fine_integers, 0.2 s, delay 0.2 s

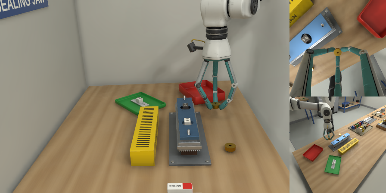R 421 -300 52, 0 0 -100, -89 -47 0, 23, tips 0 -18 199, 15 9 199, -15 8 199. Base. Camera 508 583 429, 13 -92 -36, -99 -12 -7
42073,-30013,5214,26885,-16245,-66,2262,0,-1839,19883,1537,864,19912,-1486,850,19925,0,0,0

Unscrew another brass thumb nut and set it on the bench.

40950,-29792,1257,26349,-17132,59,727,0,-1338,19783,837,464,19712,-786,450,19726,-9,-4,-1
